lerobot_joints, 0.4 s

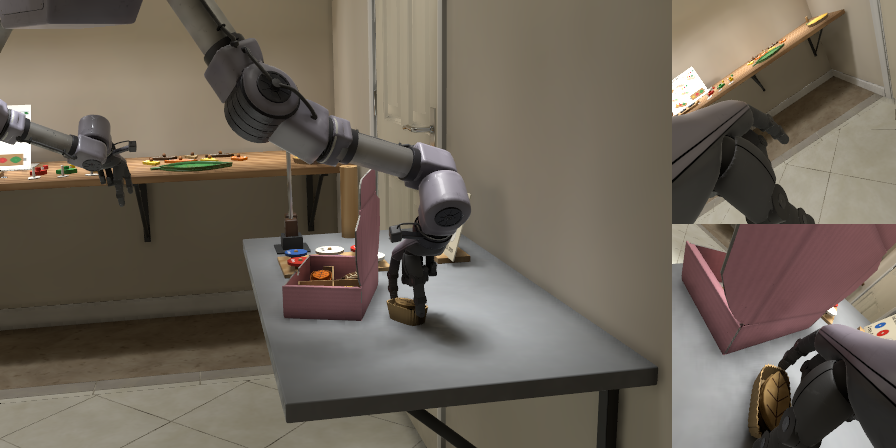R joints 8 35 58 77 -74 -100, 367 -464 816, 0 2 -100, 36 93 2, 53, tips 15 -1 125, 24 90 126, 5 43 71, -11 40 63, -27 38 57. L joints -32 29 98 -25 -48 93, 302 509 892, 18 6 -98, -54 -83 -15, 55, tips 15 1 125, 25 -94 126, 5 -44 74, -11 -40 66, -27 -38 59. Torso joints 623. Base. Camera -575 -1410 1247, 62 75 -21, 77 -64 -3
{"right_j1.pos": 7.5, "right_j2.pos": 35.0, "right_j3.pos": 57.6, "right_j4.pos": 76.9, "right_j5.pos": -74.0, "right_j6.pos": -100.0, "right_grip.pos": 55, "right_thumb_x.pos": 14.9, "right_thumb_y.pos": -1.2, "right_thumb_z.pos": 124.8, "right_index_x.pos": 24.4, "right_index_y.pos": 89.9, "right_index_z.pos": 126.1, "right_middle_x.pos": 5.0, "right_middle_y.pos": 43.4, "right_middle_z.pos": 71.0, "right_ring_x.pos": -11.4, "right_ring_y.pos": 40.3, "right_ring_z.pos": 62.9, "right_little_x.pos": -27.1, "right_little_y.pos": 37.6, "right_little_z.pos": 57.1, "left_j1.pos": -32.1, "left_j2.pos": 29.0, "left_j3.pos": 98.4, "left_j4.pos": -25.2, "left_j5.pos": -47.7, "left_j6.pos": 93.4, "left_grip.pos": 57, "left_thumb_x.pos": 14.6, "left_thumb_y.pos": 1.4, "left_thumb_z.pos": 124.5, "left_index_x.pos": 24.7, "left_index_y.pos": -93.5, "left_index_z.pos": 125.9, "left_middle_x.pos": 5.0, "left_middle_y.pos": -43.6, "left_middle_z.pos": 73.9, "left_ring_x.pos": -11.3, "left_ring_y.pos": -39.9, "left_ring_z.pos": 65.8, "left_little_x.pos": -27.0, "left_little_y.pos": -37.6, "left_little_z.pos": 59.5, "t1.pos": 623.1, "forward.pos": 0.0, "left.pos": 0.0, "turn_left.pos": 0.0}

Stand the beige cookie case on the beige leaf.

{"right_j1.pos": 3.7, "right_j2.pos": 37.7, "right_j3.pos": 65.9, "right_j4.pos": 78.9, "right_j5.pos": -74.4, "right_j6.pos": -94.5, "right_grip.pos": 39, "right_thumb_x.pos": 15.9, "right_thumb_y.pos": 4.0, "right_thumb_z.pos": 124.8, "right_index_x.pos": 23.6, "right_index_y.pos": 84.9, "right_index_z.pos": 126.4, "right_middle_x.pos": 5.0, "right_middle_y.pos": 43.4, "right_middle_z.pos": 68.7, "right_ring_x.pos": -11.4, "right_ring_y.pos": 41.3, "right_ring_z.pos": 61.5, "right_little_x.pos": -27.1, "right_little_y.pos": 38.6, "right_little_z.pos": 55.3, "left_j1.pos": -32.1, "left_j2.pos": 28.9, "left_j3.pos": 98.4, "left_j4.pos": -25.2, "left_j5.pos": -47.7, "left_j6.pos": 93.4, "left_grip.pos": 57, "left_thumb_x.pos": 14.7, "left_thumb_y.pos": 1.4, "left_thumb_z.pos": 124.5, "left_index_x.pos": 24.6, "left_index_y.pos": -93.3, "left_index_z.pos": 125.9, "left_middle_x.pos": 5.0, "left_middle_y.pos": -43.6, "left_middle_z.pos": 74.0, "left_ring_x.pos": -11.5, "left_ring_y.pos": -39.9, "left_ring_z.pos": 65.5, "left_little_x.pos": -27.1, "left_little_y.pos": -37.6, "left_little_z.pos": 59.6, "t1.pos": 623.1, "forward.pos": 0.1, "left.pos": -0.2, "turn_left.pos": 0.0}
